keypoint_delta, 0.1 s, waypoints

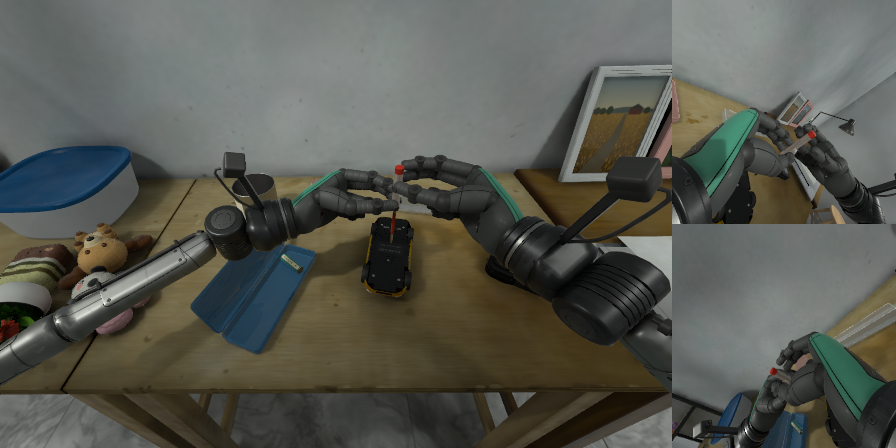R 87 211 319, -92 2 39, 39 3 92, 26, tips 15 26 125, 24 68 126, 6 67 126, -10 40 66, -21 39 60. L 69 249 329, 95 -1 -30, -30 5 -95, 7, tips 15 -36 124, 23 -58 125, 7 -57 126, -10 -43 56, -22 -42 51. Base. Head 5 25. Camera 419, -2 67 75, 100 2 0

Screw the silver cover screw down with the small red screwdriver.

R494500502502500504498500496t500499499i500498499m500500499r500500500l501500499 L499499501503502506499503493t501484495i499508497m499508497r500500500l500500500 B500500500 E499500
